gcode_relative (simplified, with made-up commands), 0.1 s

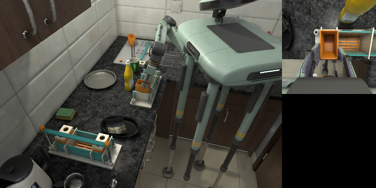R 241 328 144, 11 24 -97, 89 -46 -1, 51. Base. Camera -719 579 907, 74 -17 -65, -22 -98 0

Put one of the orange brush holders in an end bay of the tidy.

G91 G1 X0.1 Y0.2 Z-2.8 A0.0 B0.0 C0.0 S47.2
